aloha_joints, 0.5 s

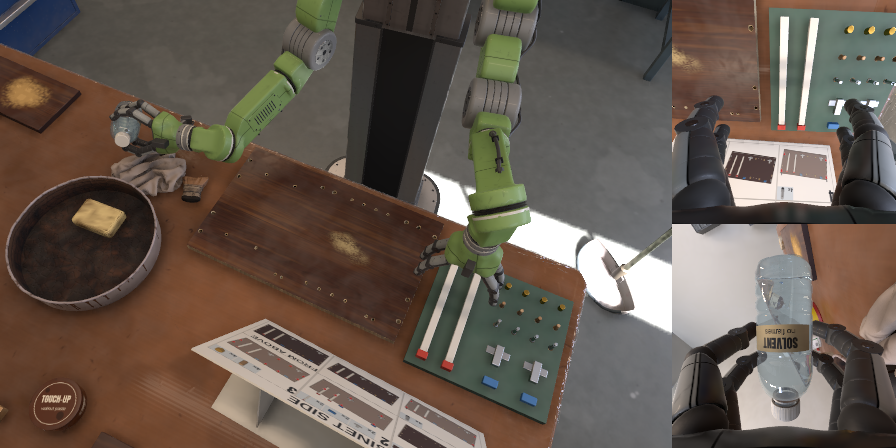R joints 24 -16 25 68 -73 -73 -36, 375 -573 138, 6 -100 -6, 35 7 -93, 52, tips 18 -34 146, 18 35 146, -18 30 146, -18 -29 146. L joints 6 2 53 59 64 -152 -39, 536 243 186, 0 0 -100, 11 99 0, 126, tips 18 74 147, 18 -74 147, -18 -74 147, -18 74 147. Torso joints 773. Base. Camera 983 112 1064, -48 -12 -87, -30 95 3
[0.101, 0.028, 0.932, 1.038, 1.108, -2.651, -0.680, 1.00, 0.018, 0.074, 0.147, 0.018, -0.074, 0.147, -0.018, -0.074, 0.147, -0.018, 0.074, 0.147, 0.421, -0.278, 0.431, 1.192, -1.269, -1.282, -0.620, 0.42, 0.018, -0.034, 0.146, 0.018, 0.035, 0.146, -0.018, 0.030, 0.146, -0.018, -0.029, 0.146, 0.773, 0.000, 0.000, 0.000]

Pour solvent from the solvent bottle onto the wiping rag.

[0.102, 0.028, 0.932, 1.038, 1.108, -2.651, -0.681, 1.00, 0.018, 0.074, 0.147, 0.018, -0.074, 0.147, -0.018, -0.074, 0.147, -0.018, 0.074, 0.147, 0.258, -0.275, 0.474, 1.280, -1.107, -1.309, -0.431, 0.30, 0.018, -0.031, 0.146, 0.018, 0.027, 0.144, -0.018, 0.025, 0.145, -0.018, -0.023, 0.145, 0.773, 0.000, 0.000, 0.000]
